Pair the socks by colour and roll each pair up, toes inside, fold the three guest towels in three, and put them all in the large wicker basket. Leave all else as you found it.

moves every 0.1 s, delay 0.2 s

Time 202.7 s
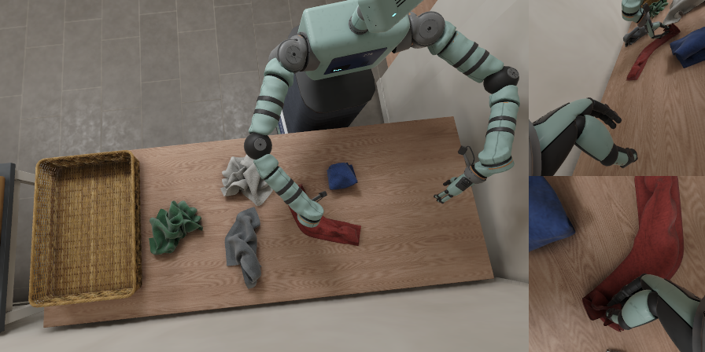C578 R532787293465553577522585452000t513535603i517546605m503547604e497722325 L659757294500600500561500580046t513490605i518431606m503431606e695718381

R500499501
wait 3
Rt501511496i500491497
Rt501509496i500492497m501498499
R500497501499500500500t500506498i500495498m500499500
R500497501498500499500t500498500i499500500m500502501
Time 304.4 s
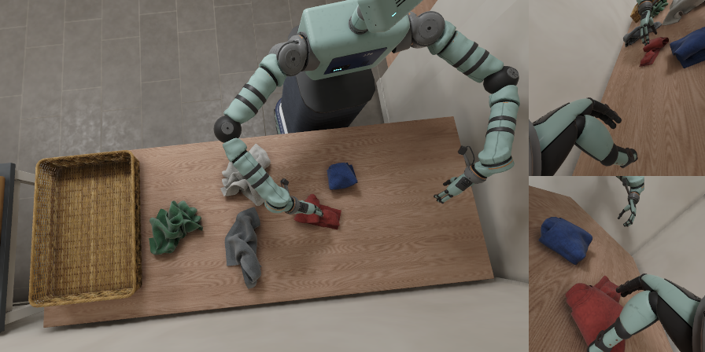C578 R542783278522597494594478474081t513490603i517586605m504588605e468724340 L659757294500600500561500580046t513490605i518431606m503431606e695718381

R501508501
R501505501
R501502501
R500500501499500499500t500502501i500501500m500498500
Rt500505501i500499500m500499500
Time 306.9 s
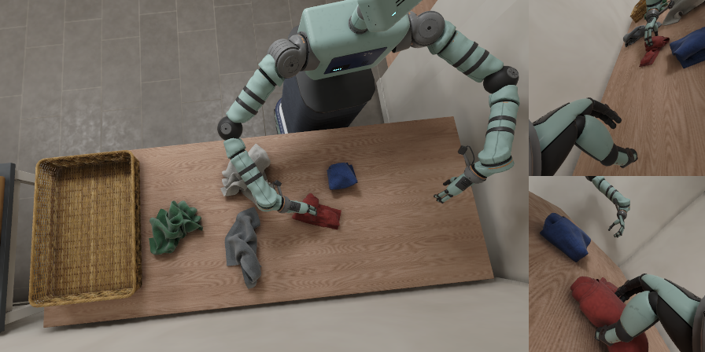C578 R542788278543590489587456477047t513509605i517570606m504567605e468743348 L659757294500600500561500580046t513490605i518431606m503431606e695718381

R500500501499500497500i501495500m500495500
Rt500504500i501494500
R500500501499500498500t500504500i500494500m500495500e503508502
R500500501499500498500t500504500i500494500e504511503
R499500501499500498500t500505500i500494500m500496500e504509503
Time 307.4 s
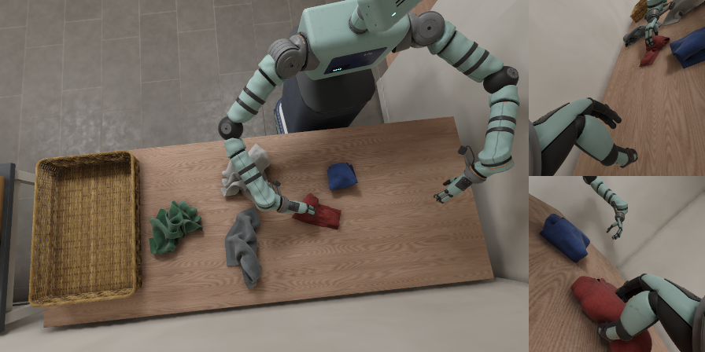C578 R541789278546588488585452477035t513514605i518563606m504561605e468746349 L659757294500600500561500580046t513490605i518431606m503431606e695718381

R499500501499500498500t500505500e504506502
R500500502500500498500t500505500i500494500m500496500e503505501
R500499502500500498500t500505500e503507501
R500499501t500506500i500495500m500495500e504508502
R500500501499500499500t500506500i500496499e504506501
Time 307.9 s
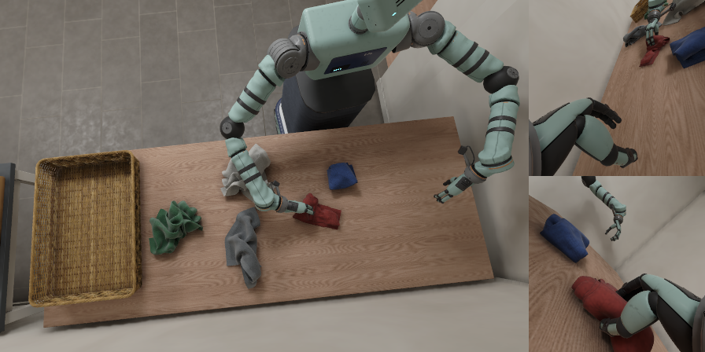C578 R541789278549586487583449477023t513520605i518556606m504556606e469750351 L659757294500600500561500580046t513490605i518431606m503431606e695719381

R499500501499500498500t500504499i500495499m500498499
Rt501508498i499491498m500497499
R500499501500501498500t501511496i499489497m500496498
R500500501t501512497i499489497m500495499
R499500501499500499500
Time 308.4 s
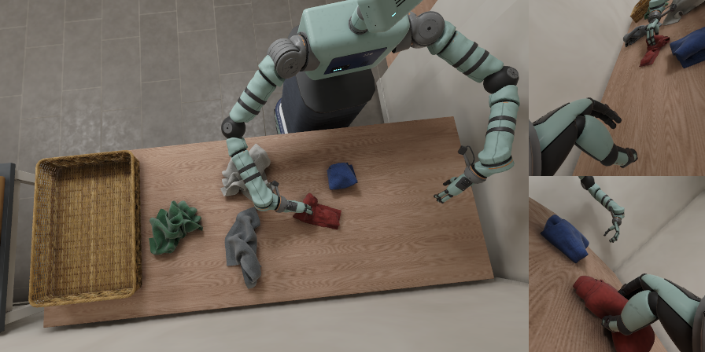C578 R541790278552585486582447478014t513525605i518552606m504552605e470752352 L659757294500600500561500580046t513490605i518431606m503431606e695718381

hold
hold
Rt502511497i500490497m500496498
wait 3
R501498501500500501500
R501497501501500503500
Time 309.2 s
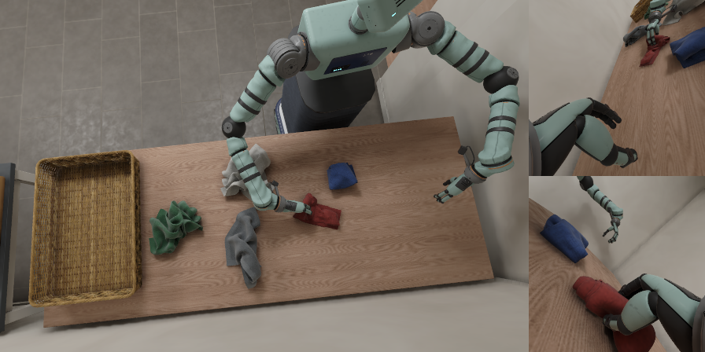C578 R541790278553584486581445478012t512526604i518550606m504550605e470752353 L659757294500600500561500580046t513490605i518431606m503431606e695718381

R502495500502500506500
R503493500503499510500
R503492500503499513500
R503492500503500514500
R504492500504500514500
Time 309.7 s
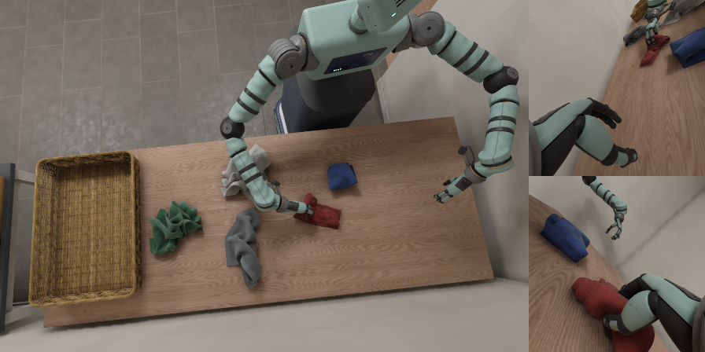C578 R541789278542590489587456477012t512526604i518550606m504550605e469745348 L659757294500600500561500580046t513490605i518431606m503431606e695718381

R504492500504500514500
R503493500504500514500
R504493500504499514500
R504494499504499514500t501512497
R503494499503500514500
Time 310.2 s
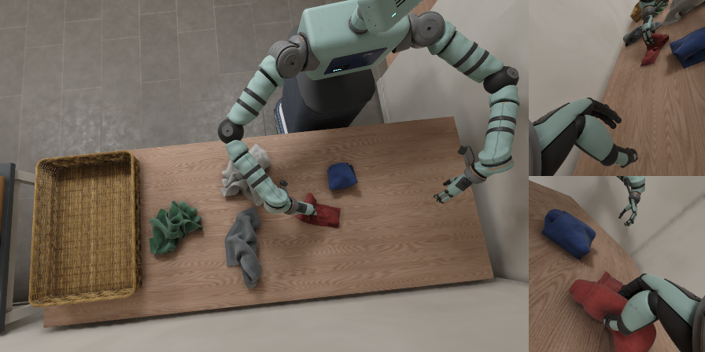C578 R543786277517598496595483475011t512525605i518549606m504550605e471733340 L659757294500600500561500580046t513490605i518431606m503431606e695718381

R504494500503500514500
R504495500504500514500i499491497m500496499
R504496500504499514500t502513496
R504496500504499514500
R504497500504500514500
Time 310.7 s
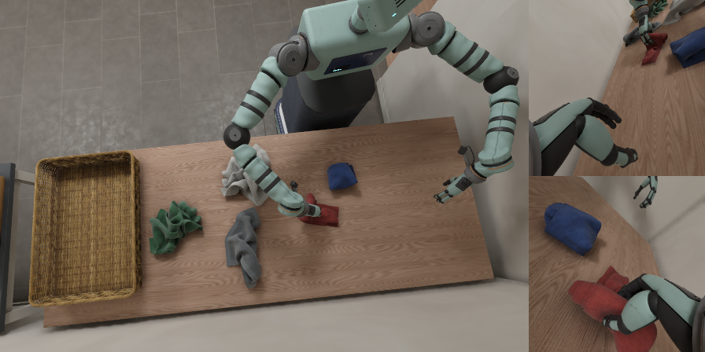C578 R544784277490599503596510475011t512525605i518548606m504549605e479725333 L659757294500600500561500580046t513490605i518431606m503431606e695718381

R504497500503500514500
R504498500503499514500
R504498500503500514500
R504498500503500514500
R504498499504499514500
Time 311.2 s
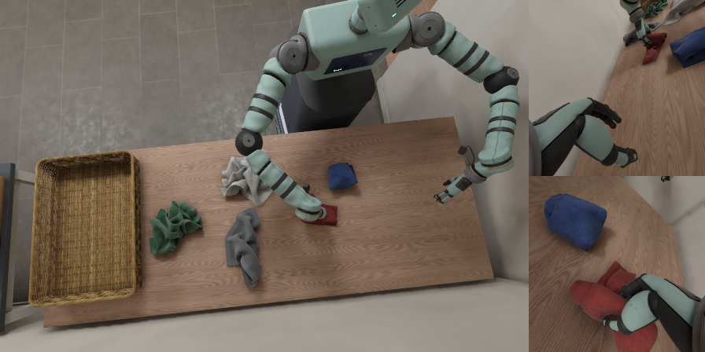C578 R545783276464593509590537478011t512525605i518548605m504549605e490721327 L659757294500600500561500580046t513490605i518431606m503431606e695718381

R504498499504499515500
R504499500503500515500
R504499500503500514500
R504499500503499514500
R503500500503499514500
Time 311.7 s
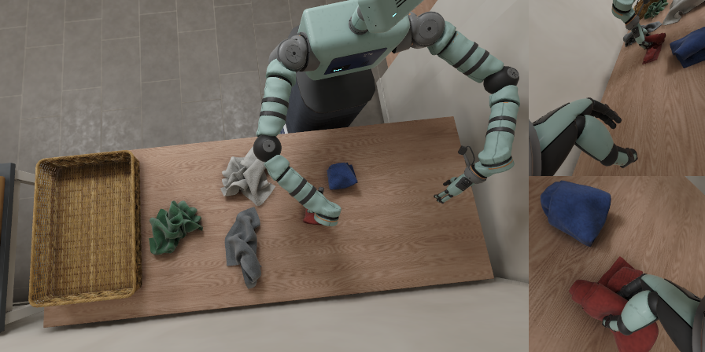C578 R547783276440579515576562481011t512524605i518548605m504549605e506719322 L659757294500600500561500580046t513490605i518431606m503431606e695718381

R503502500503500514500
R503503500503500514500
R503503500503499514500
R503504501503499514500
R502503501502500511500
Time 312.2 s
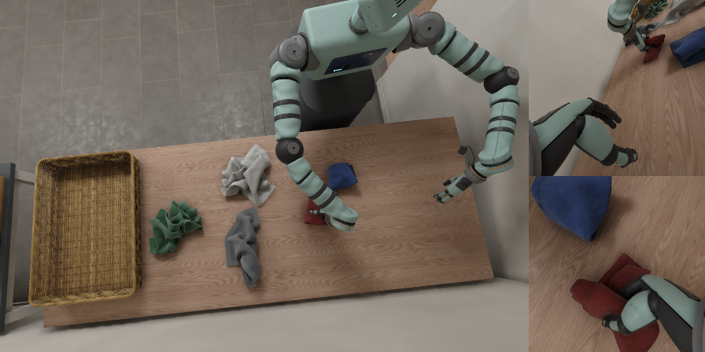C578 R548784275421559519557581487011t512524605i518548605m504549605e526721322 L659757294500600500561500580046t513490605i518431606m503431606e695718381

R501501502501500508500
hold
R499498503500499502500
R498498503
hold
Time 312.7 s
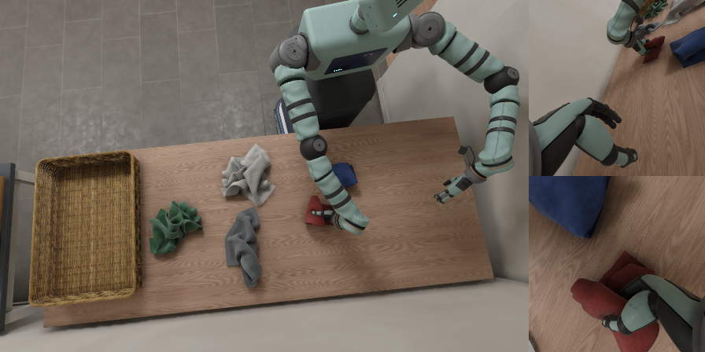C578 R549785274413545521544589489011t512524605i518547605m504549605e540726326 L660757294500600500561500580046t513490605i518431606m503431606e695718381

hold
hold
hold
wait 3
R498498503500500498500
R499498502499500496500t502510498i500497499m500499500
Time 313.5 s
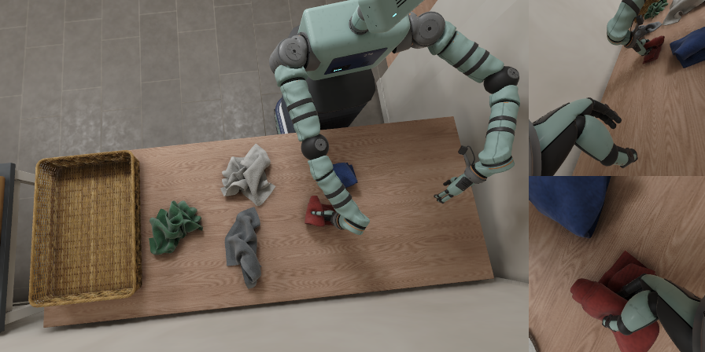C578 R549785274413545520543589490011t512524605i518547605m504549605e540726326 L660757294500600500561500580046t513490605i518431606m503431606e695718381

R500498502498500493500t501504499i500502499m500503500
R501497502498501491500t501502500i500505500m500504501
R502496501498501491500t501500499i500507499m500506500
R503497501498500490500t501501499
R504497501498500489500t501498499i500506499m500506500
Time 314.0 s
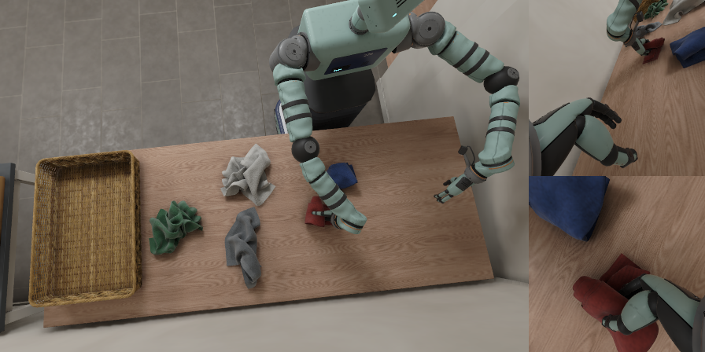C578 R551785274419556519555583487016t512524605i518553605m504553605e530723323 L659757294500600500561500580046t513490605i518431606m503431606e695718381

R504497500497500489500
R505497500497500489500t500496500i499505500
R505497500497500488500t500496500i500502501
R506497500497500487500i500500501
R506497499497500486500t500497500i500500501m500502500
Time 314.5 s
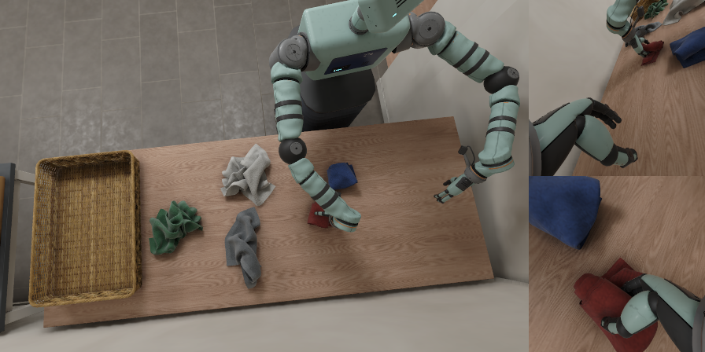C578 R554785273433573516571569483026t513521604i517560605m504559605e520721322 L659757294500600500561500580046t513490605i518431606m503431606e695718381

R506496499497500486500e485500501
R505496500497501487500t500497500i500502500m500503500
R504494501497500487500
R503490501497500487500i500502500m500502500
R502484500497500487500t500496501i500504500m500504500
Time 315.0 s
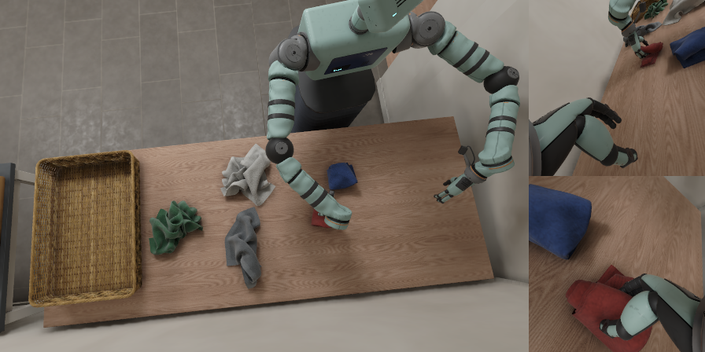C578 R559784272454588511586547480032t513517604i518562606m504562605e509721322 L659757294500600500561500580046t513490605i518431606m503431606e695718381

R502481500497500487500t500498501i500502500m500502500
R501481501497500487500t500495500i500505500m500505500
R500483501497500488500t500499500i500501500m500501500
R497487502497500488500t500494500i500506500m500505500
R493491503497500487500t500498500i500502500m500501500
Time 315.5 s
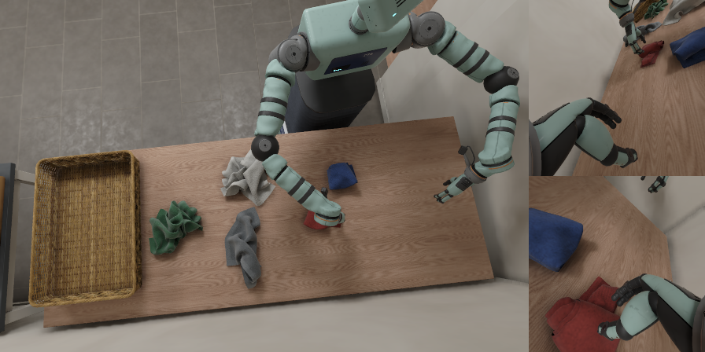C578 R561776272476597505594524478041t513513605i518566606m503566605e498720324 L659757294500600500561500580046t513490605i518431606m503431606e695718381

R487493504498500487500t500494500i500506500m500506500
R481494506498500488500t500498500i500502500m500502500
R475495508497500488500t500494500i500506500m500507500
R473496508497500488500t500497500i500503500m500503500
R476498507498500491500t500495500i500505500m500505500
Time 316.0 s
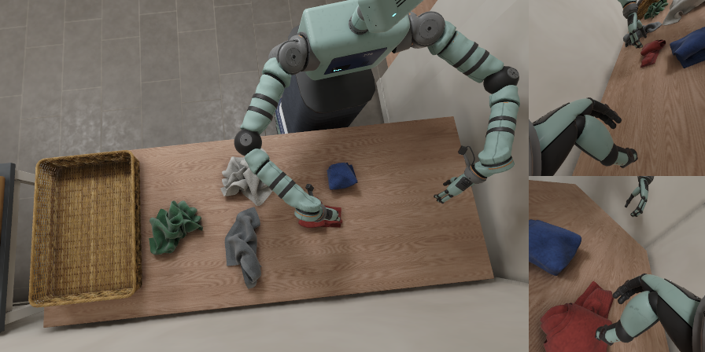C578 R553772274500600500597500477051t513508605i518571606m503571605e482724331 L659757294500600500561500580046t513490605i518431606m503431606e695718381

R482499506499500494500
R491498503500500496500
R497499501500500499500
R500499501
hold
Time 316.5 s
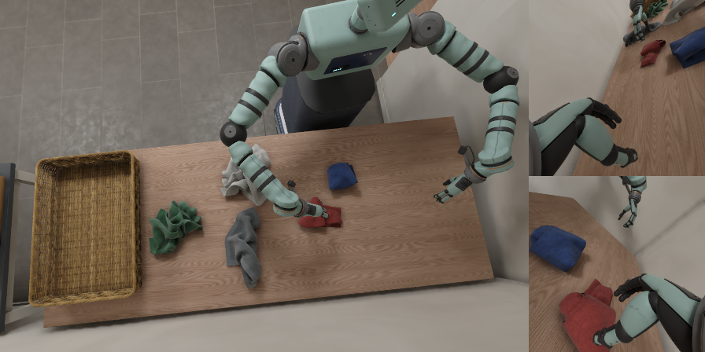C578 R546772275511599498597489477060t512503605i518576606m503576605e473726337 L659757294500600500561500580046t513490605i518431606m503431606e695718381

hold
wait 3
R500499502500499500500t500498500i500502500m500502500
Rt500495500i500504500m500505500
R501500502500498500500t500495500i500505500m500505500
R501502503500498500500
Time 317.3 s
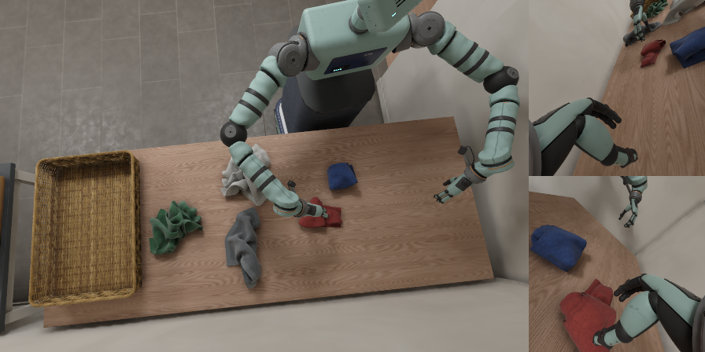C578 R546772276510599498597489478062t512502605i518577606m503577606e473726337 L659757294500600500561500580046t513490605i518431606m503431606e695718381

R501503503500498500500t500495500i500505500m500505500
R501504502500498500500
R501505502500498500500t500495499i500504499m500505499
R501506503500498500500i500502499
R501507502t500497499i500503499m500504500e504502498
